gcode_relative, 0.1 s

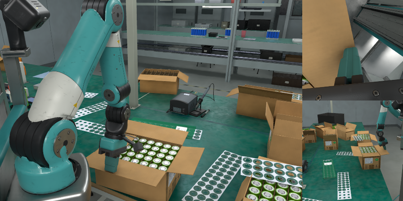R 386 74 175, -22 -26 -94, -61 -72 34, 0. Camera 317 -630 692, 26 89 -37, 96 -28 0

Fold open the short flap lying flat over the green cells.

G91 G1 X3.8 Y5.5 Z2.9 A0.8 B-0.3 C0.0 S1.4
